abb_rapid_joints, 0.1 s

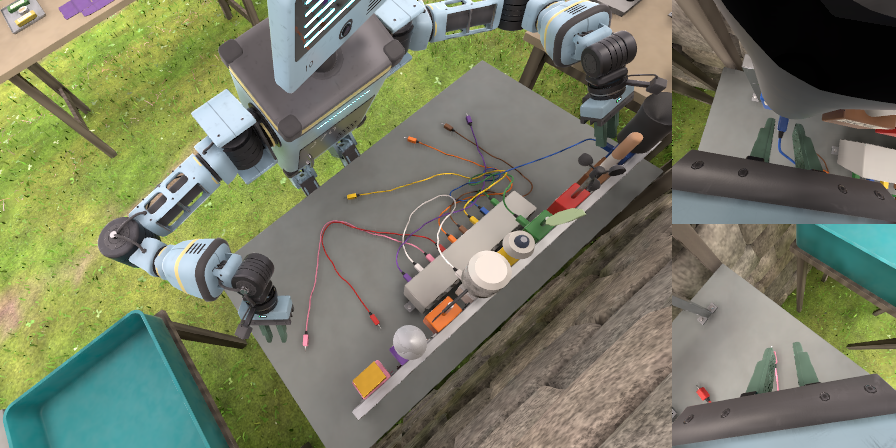R joints 115 86 -91 128 60 -84 82, 443 -468 137, 38 -31 -87, -63 -78 0, 26. L joints 105 67 -66 93 73 -77 25, 604 453 199, 50 1 -87, 1 -100 -1, 26. Torso joints 414. Base. Camera 681 -303 972, -40 14 -90, 61 78 -16
T_ROB_R: MoveAbsJ [115.4,86.5,-91.0,127.5,59.7,-84.2,81.7], vmax, fine, tool0;
T_ROB_R: g_MoveTo 25.7;
T_ROB_L: MoveAbsJ [104.9,67.1,-66.3,93.1,73.5,-76.8,24.9], vmax, fine, tool0;
T_ROB_L: g_MoveTo 25.7;
Set_torso [414.1];
Set_base [0.0,0.0,0.0];

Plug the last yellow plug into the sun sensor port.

T_ROB_R: MoveAbsJ [115.3,86.4,-91.0,127.5,59.7,-84.2,81.7], vmax, fine, tool0;
T_ROB_L: MoveAbsJ [106.0,69.6,-64.1,99.8,77.7,-79.7,22.5], vmax, fine, tool0;
